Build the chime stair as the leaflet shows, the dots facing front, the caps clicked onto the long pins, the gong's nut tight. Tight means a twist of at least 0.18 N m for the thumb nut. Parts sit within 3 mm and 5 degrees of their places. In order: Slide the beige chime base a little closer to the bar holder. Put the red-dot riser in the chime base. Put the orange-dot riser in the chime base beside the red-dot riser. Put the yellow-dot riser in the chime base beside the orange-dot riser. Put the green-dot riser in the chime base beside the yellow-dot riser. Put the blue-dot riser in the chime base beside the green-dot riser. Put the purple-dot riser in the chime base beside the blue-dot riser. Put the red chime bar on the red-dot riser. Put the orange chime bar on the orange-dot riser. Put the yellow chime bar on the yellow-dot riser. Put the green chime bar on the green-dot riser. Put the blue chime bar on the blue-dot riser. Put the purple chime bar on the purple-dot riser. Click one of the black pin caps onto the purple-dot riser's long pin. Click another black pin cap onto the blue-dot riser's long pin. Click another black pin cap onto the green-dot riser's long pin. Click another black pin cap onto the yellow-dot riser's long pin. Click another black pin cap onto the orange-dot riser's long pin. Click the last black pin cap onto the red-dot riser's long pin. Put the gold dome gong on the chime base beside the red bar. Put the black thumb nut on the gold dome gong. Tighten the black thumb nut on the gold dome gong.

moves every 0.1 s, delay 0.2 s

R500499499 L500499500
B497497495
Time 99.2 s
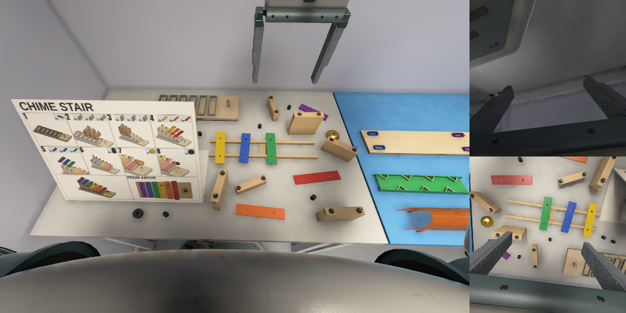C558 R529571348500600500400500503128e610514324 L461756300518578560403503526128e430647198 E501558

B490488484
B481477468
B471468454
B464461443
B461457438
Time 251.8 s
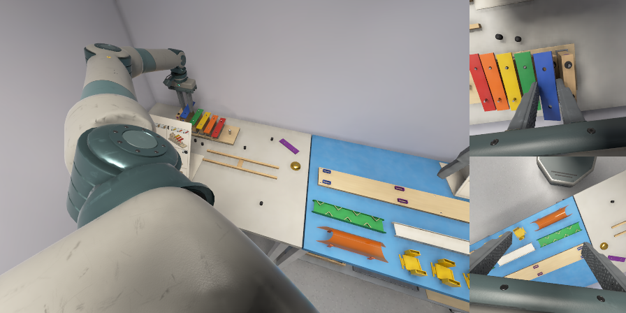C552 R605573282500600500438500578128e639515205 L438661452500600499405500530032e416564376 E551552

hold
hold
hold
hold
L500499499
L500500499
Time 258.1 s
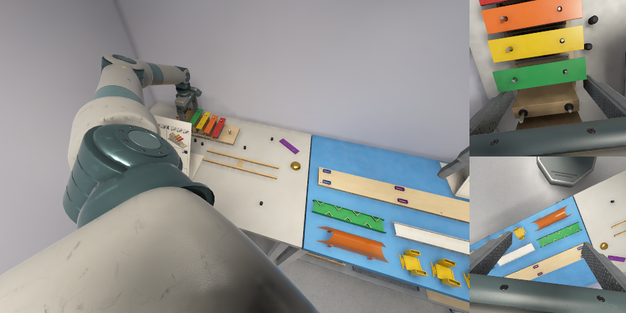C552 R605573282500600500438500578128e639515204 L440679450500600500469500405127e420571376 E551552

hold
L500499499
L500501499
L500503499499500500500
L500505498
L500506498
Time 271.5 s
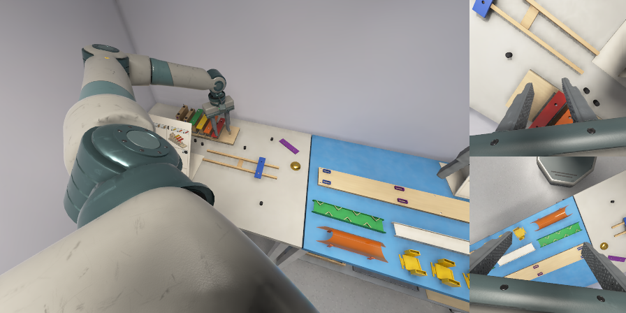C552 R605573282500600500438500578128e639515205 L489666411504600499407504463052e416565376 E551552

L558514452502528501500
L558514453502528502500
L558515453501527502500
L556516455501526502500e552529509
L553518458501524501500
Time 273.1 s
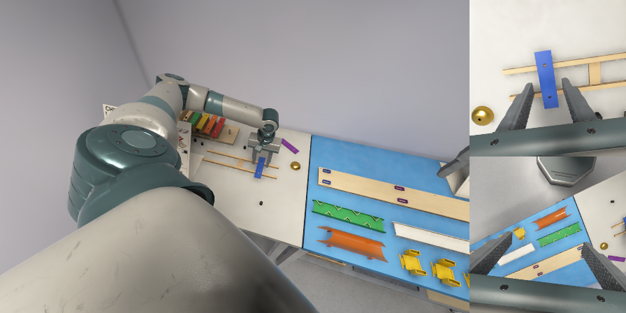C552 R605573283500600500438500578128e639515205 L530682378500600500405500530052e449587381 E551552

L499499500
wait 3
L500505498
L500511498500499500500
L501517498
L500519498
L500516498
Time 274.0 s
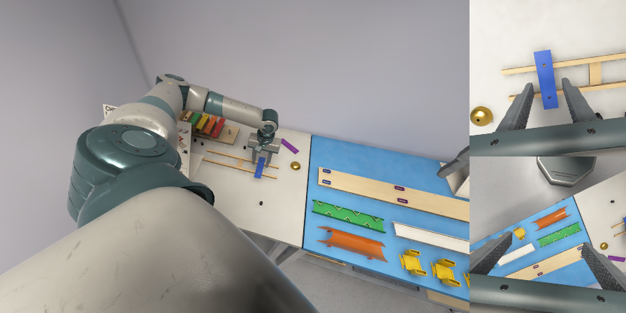C552 R605573283500600500438500578128e639515205 L530684378500600500404500529052e450588381 E551552

L500510498
L500505498
hold
L500500499
L500499499500500500478
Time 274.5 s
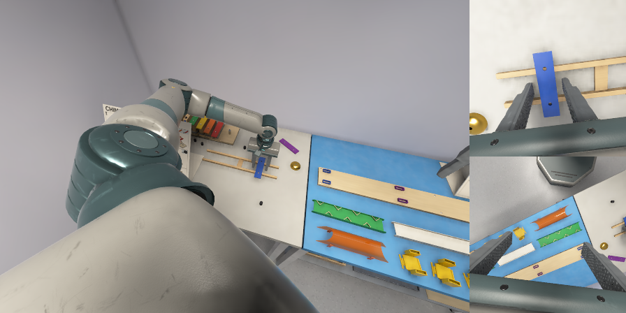C552 R605573282500600500438500578128e639515205 L530689378500600500404500529052e451591380 E551552

hold
hold
hold
hold
hold
L498484500
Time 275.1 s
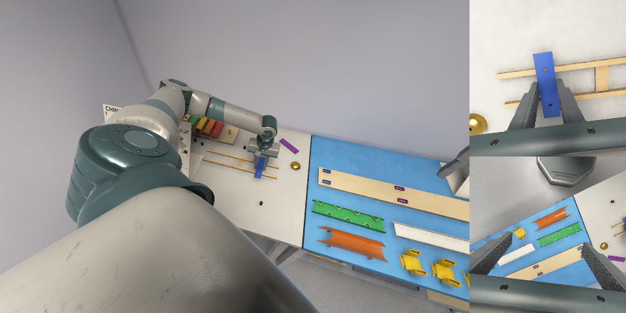C552 R605573282500600500438500578128e639515205 L530690378500600500404500529032e451591380 E551552

L494469504
L482454514
L467449524
L451453537e454459502
L440463545
L433474551500500500500
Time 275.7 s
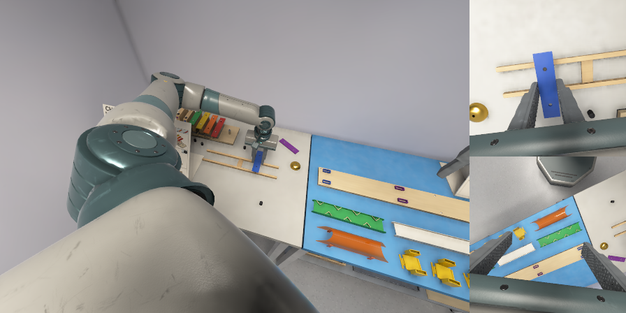C552 R604573282500600500438500578128e639515205 L524676383500600500404500529032e440581382 E551552

L431481553
L429484554
L429485554
L429485555
L428486555501501500500
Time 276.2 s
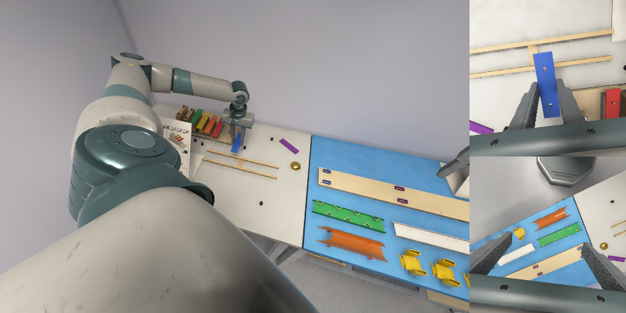C552 R605573282500600500438500578128e639515205 L498667404500600500404500529032e421568378 E551552

L428486555
L428486555
L428486555
L429487555
L430488554
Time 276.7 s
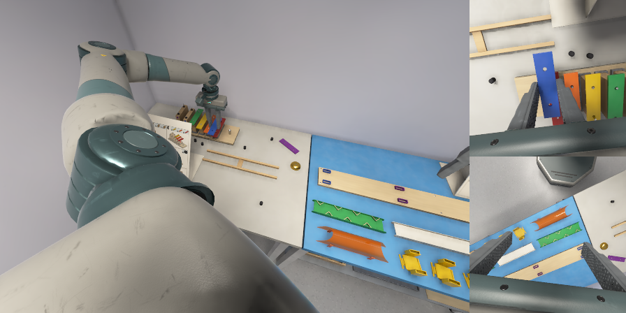C552 R605573282500600500438500578128e639515205 L470662427501600500405501530032e411560374 E551552

L434491551
L443496543
L455502533
L470505521e515510508
L483507511
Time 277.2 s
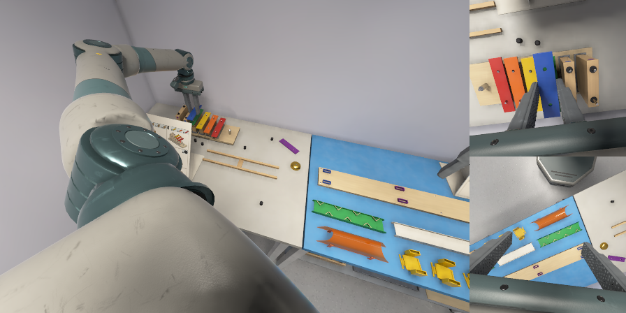C552 R605573282500600500438500578128e639515205 L444659448501600499405501530032e413562374 E551552

hold
hold
L499499500501500501500
hold
hold
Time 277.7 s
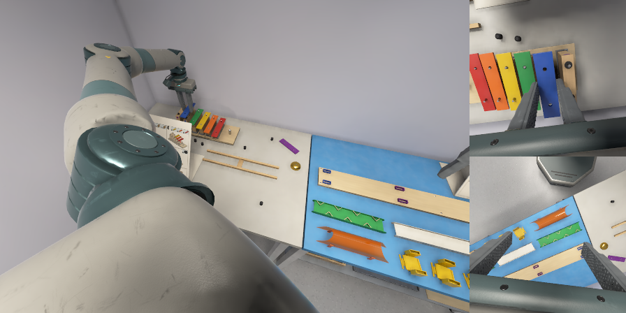C552 R605573282500600500438500578128e639515204 L438662452500600500405500530032e415563375 E551552

hold
L501501498
L501502498
L501502498
hold
hold
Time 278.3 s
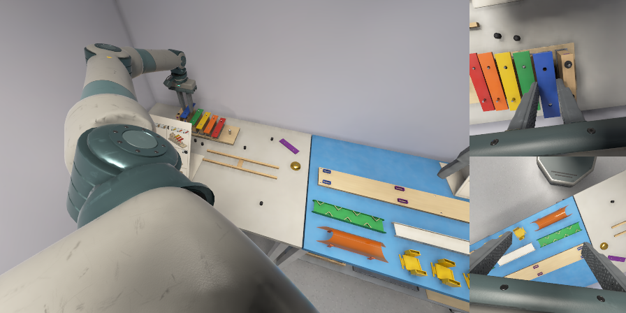C552 R605573282500600500438500578128e639515205 L438662452500600500405500530032e415564376 E551552

L500499498
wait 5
L499498498500501500500
L499500498
L499503498
L500505498
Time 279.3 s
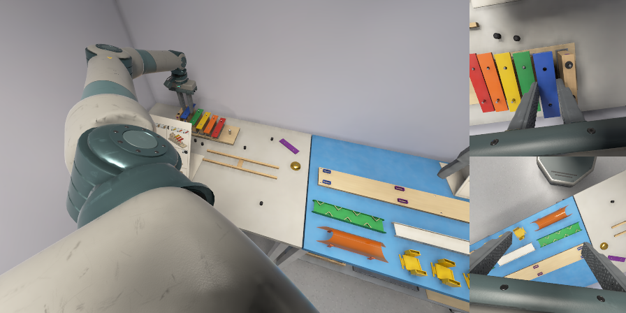C552 R605573282500600500438500578128e639515205 L438663452500600500405500531032e415564376 E551552

L500506498
L500506498
L500506498
L500505498
L500504498
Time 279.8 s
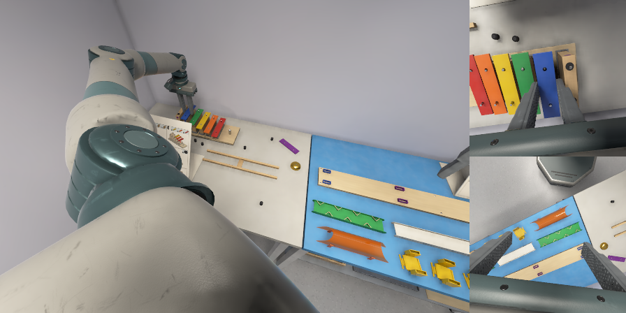C552 R605573282500600500438500578128e639515205 L438666452500600500405500531032e416565376 E551552

L499502499
hold
hold
hold
L500500498500500500504
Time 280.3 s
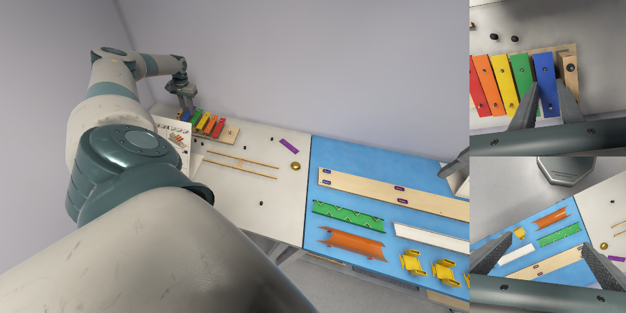C552 R605573282500600500438500578128e639515205 L438667452500600500405500531032e417566376 E551552

hold
L500498499
L501488499
L502476498500499500500
L513472495500497500500
L527475491500494500500
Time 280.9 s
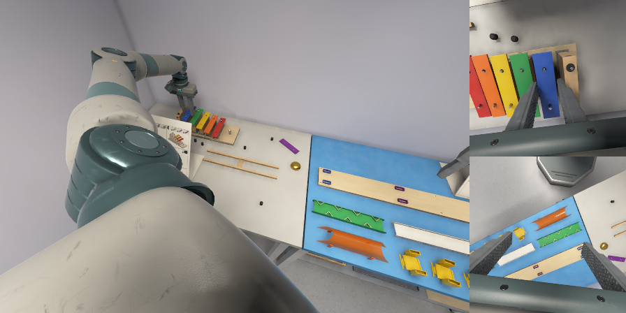C552 R605573282500600500438500578128e639515204 L438666452500600500405500531036e416565376 E551552

L547486485500491500500
L562494482500487500516
L571503479500485500500
L576507478500484499500
L578510477500484499500e530514512
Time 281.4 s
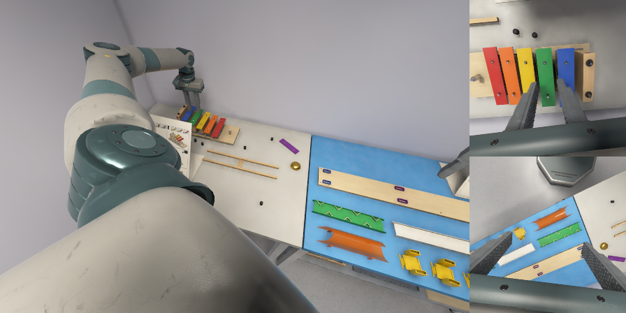C552 R605573282500600500438500578128e639515205 L453660448499600500402499520052e417564377 E551552

L578511477500484499500
L578512477500484500500
L578512477500484500500
L578512477500484500500
L578512477500484500500
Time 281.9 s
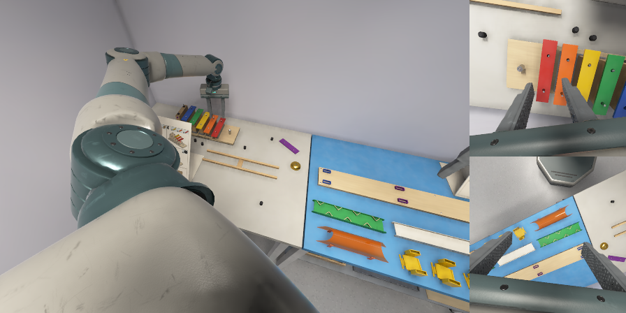C552 R605573282500600500438500578128e639515205 L484664439500600500400500498052e430570381 E551552

L578512477500484499500
L578512477500484499500e557519507
L578512477501484500500
L578512477501484500500
L578512477501484500500
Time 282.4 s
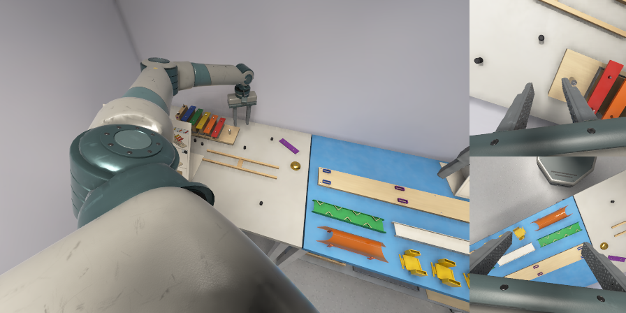C552 R605573282500600500438500578128e639515205 L515670431500600500403500476052e450578384 E551552

L578511477500484500500
L577512477500484500500
L577513477501484499500e573515489
L574514478501485499500
L569515479501486500500
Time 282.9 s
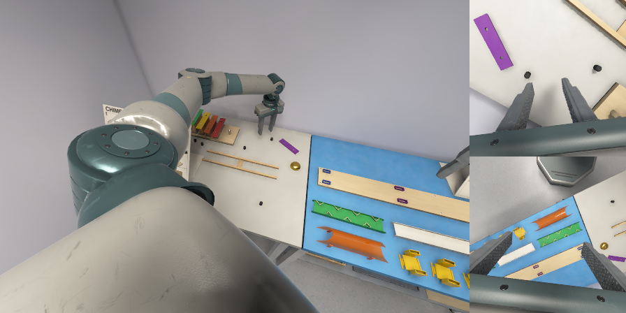C552 R604573282500600500438500578128e639515205 L546676422499600499411499455052e476586382 E551552

L557516482501488500500
L544517486501491500500
L528514491501494499500
L515511495
L506506497
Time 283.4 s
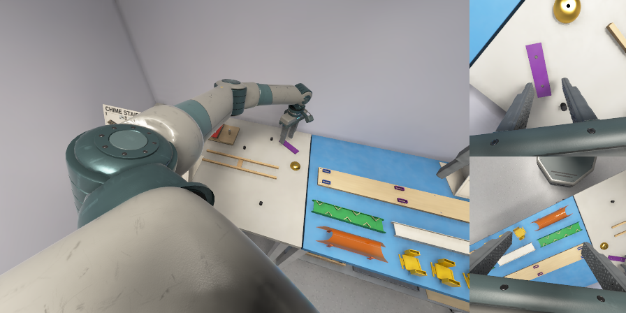C552 R604573282500600500438500578128e638515205 L569682415499600500420499440052e499590375 E551552

L502503498
hold
hold
hold
L499503498
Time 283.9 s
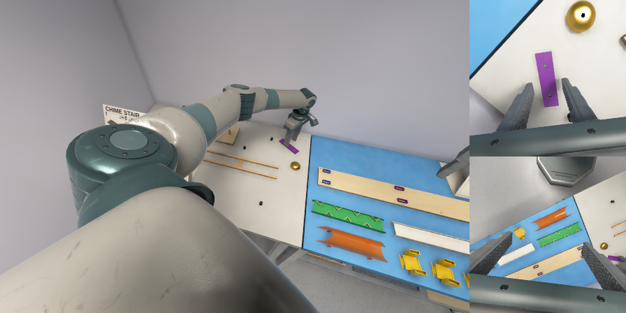C552 R604573282500600500438500578128e638515205 L572685414500600500421500439052e501591374 E551552

L499509498500499500500
L500514498
L500516498
L500513498
L499508499
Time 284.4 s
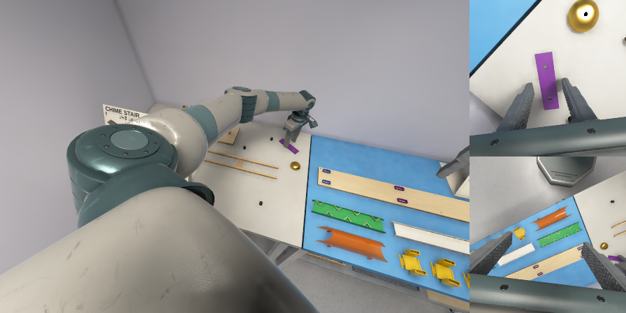C552 R604573282500600500438500578128e639515205 L573689414500600500422500438052e503593372 E551552

hold
L499501498
hold
hold
hold
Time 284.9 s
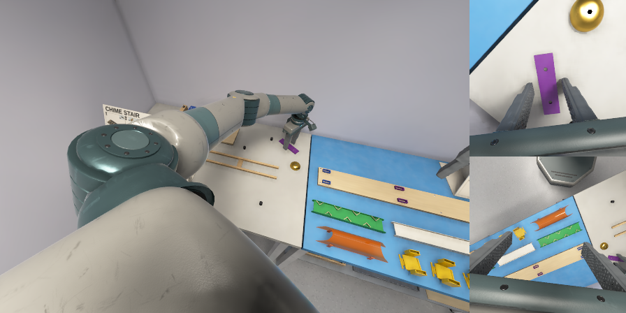C552 R604573282500600500438500578128e638515205 L572692414500600500422500438052e504595371 E551552

L499498499500500500460
L499498499500500500460
L499498499500500500460
L499498498500500500490
L499498498500500500490
L499498498500500500490
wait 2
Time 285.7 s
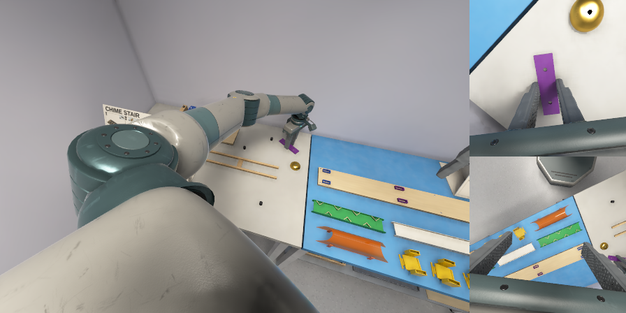C552 R604573282500600500438500578128e638515205 L572692414500600500422500438031e504595371 E551552

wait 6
L496485499500501500500
L490472501500502500500
L473461506500505500500e461480522
L455458511500508500500e447476527
L437462515500512500500
L427469518499514500500
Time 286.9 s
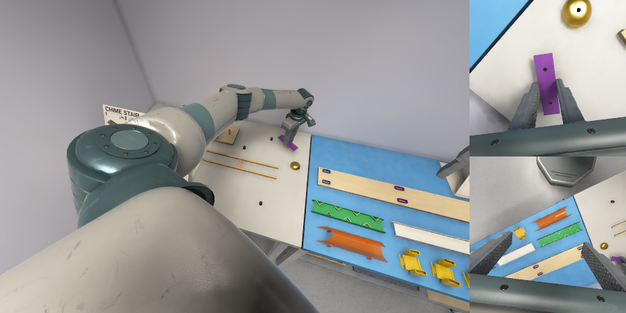C552 R604573282500600500438500578128e638515205 L566682416500600501419500442031e493590377 E551552

L421476520499515500500
L419480520499515500500
L419483520499515501500
L419483521500515501500
L419483521500516501500
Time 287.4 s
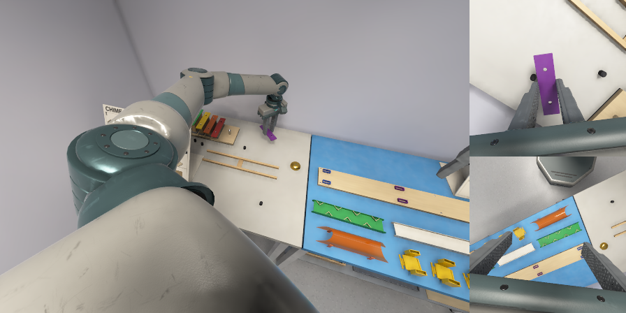C552 R604573282500600500438500578128e639515205 L537673424500600500409501459031e464582384 E551552

L418483521500516500500e442479498
L419483521500516500500e446478496
L419483520500515500500
L419483520500515500500
L419483520500515501500
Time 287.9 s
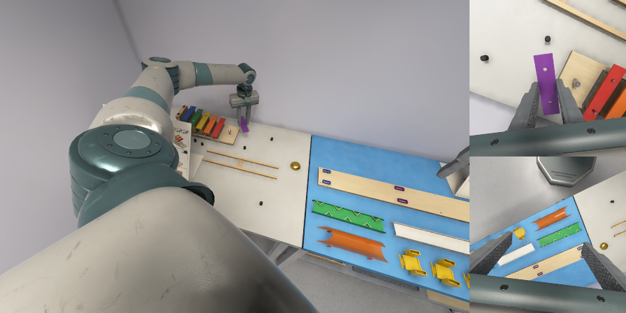C552 R605573282500600500438500578128e639515205 L505667434500600500402501480031e440574383 E551552

L420483520500515501500
L420483521500515501500
L419483521500515500500
L419483521500515500500
L419483521500516500500
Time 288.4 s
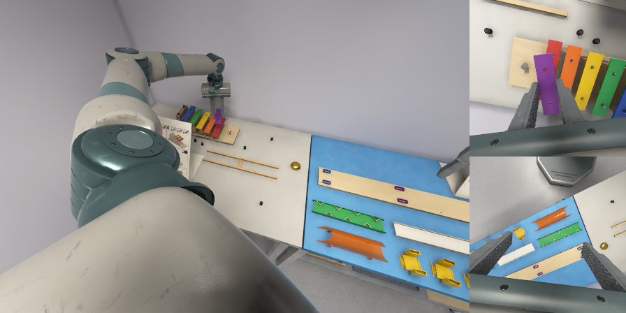C552 R605573282500600500438500578128e639515205 L473661443500600500400500501031e422566379 E551552

L420484521501516501500
L422486520501515501500
L426490518501514501500
L437495515500512501500
L451500512500510500500
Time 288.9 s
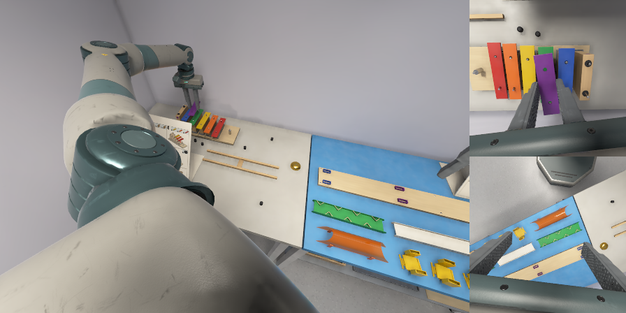C552 R605573282500600500438500578128e639515205 L442655452500600500402500522031e413561375 E551552

L469504507
L482505504
L492504501501501501500
hold
hold
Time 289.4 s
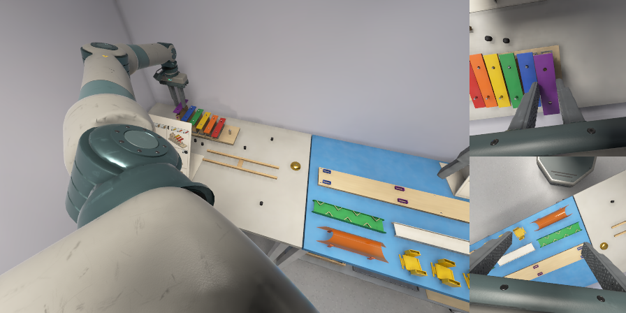C552 R605573282500600500438500578128e639515204 L428657455500600500405500530031e414563375 E551552

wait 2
L500499498
L500501498
L500503498
L500505498
L500505498
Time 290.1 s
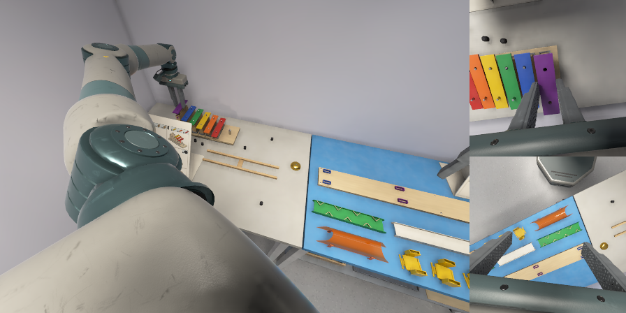C552 R605573282500600500438500578128e639515204 L428658456500600500405500530031e414563375 E551552

L500506498
L500506498
L500506498
L500506498
L500505498
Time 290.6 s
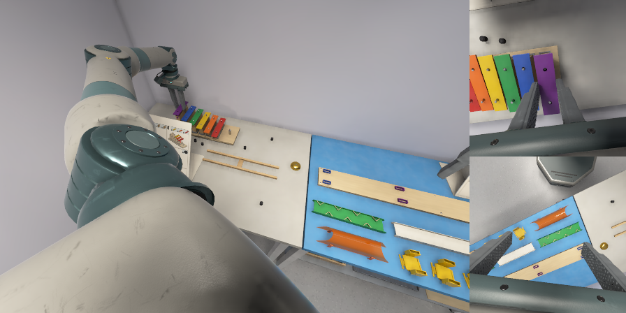C552 R605573282500600500438500578128e639515205 L428661455500600500405500530031e415565375 E551552

L500504499
hold
hold
hold
L500499498500501500515
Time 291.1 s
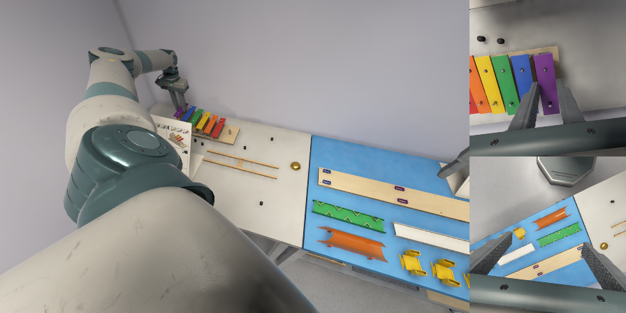C552 R605573282500600500438500578128e639515205 L428663456500600500405500530031e416566376 E551552

L500499498500501500504
hold
hold
hold
L500490497500502500500
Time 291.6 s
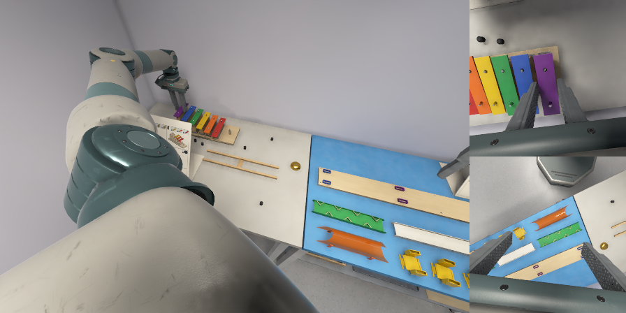C552 R605573282500600500438500578128e639515205 L428663455500600500405500531035e416566376 E551552

L501480496500505500500
L504473491500515499500
L509473484500528499500
L512479477500540500500
L514485473500548500482
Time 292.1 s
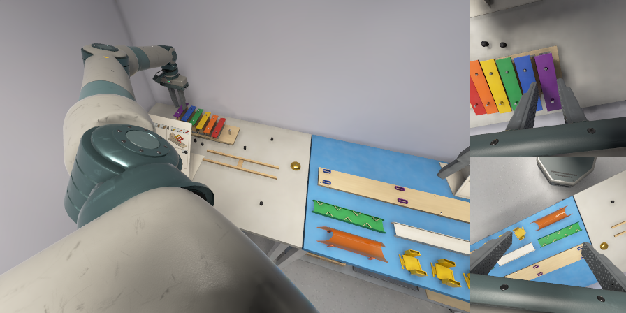C552 R605573282500600500438500578128e639515204 L429657453500600500410500544035e412562374 E551552

L516489472500552500500
L516492471500554499500
L517493470500555499500
L517494470500555499500
L516494470499555500500
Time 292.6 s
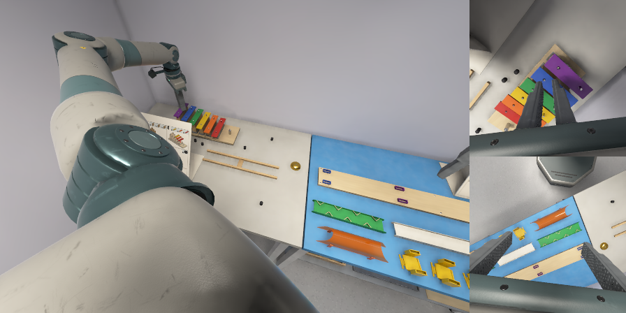C552 R605573282500600500438500578128e639515205 L435653443500600500460500591017e404554369 E551552

L516494470500555500500
L517496471500555500500
Re500501502 L516497471500555500500e492495494
L516503472499552500500
L514509475499547500500
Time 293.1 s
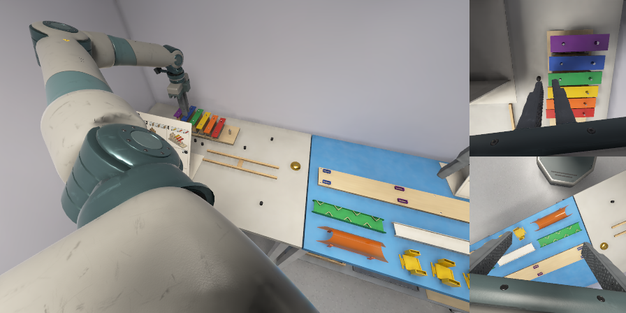C552 R605573282500600500438500578128e639515205 L442651432500600500534500594017e399548366 E551552

L510523481499535500500
L506537487500522500500
L503552493500511499500
L501563496
L500562497
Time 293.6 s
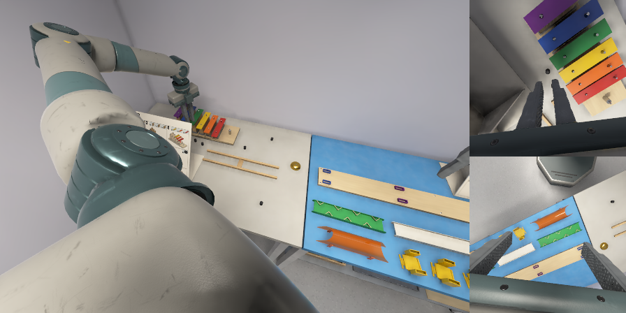C552 R605573283500600500438500578128e639515205 L446662425500600500573500569017e400551367 E551552

L500553498
L500537498
L499523498
L500512498
hold
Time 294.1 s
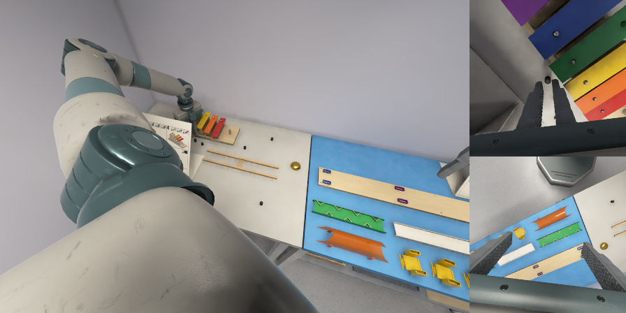C552 R605573282500600500438500578128e639515205 L446682425500600499574500568017e406560371 E551552

L500501499
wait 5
L501498499
hold
hold
hold
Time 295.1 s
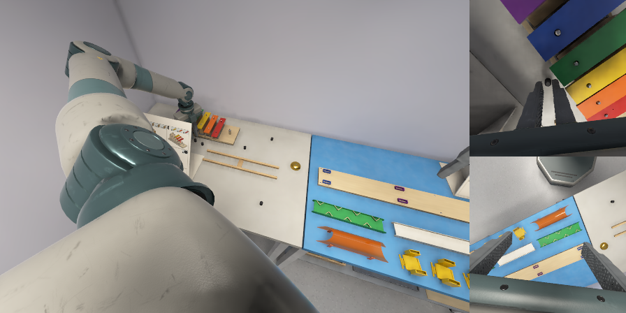C552 R605573282500600500438500578128e639515205 L446683425500600500574500568017e407561371 E551552

L500505498
L500511497500500501500
L500517497
L500519498
L500516499
L501511498
